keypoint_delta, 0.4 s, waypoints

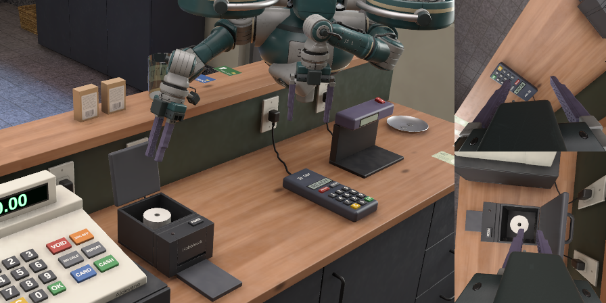R -137 751 1566, -25 94 -25, -70 0 72, 24. L 241 680 1681, 0 100 0, -100 0 1, 80. Camera 990, 2 42 91, 100 -5 0

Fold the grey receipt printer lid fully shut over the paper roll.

R440451541533515565566515531 L500500500
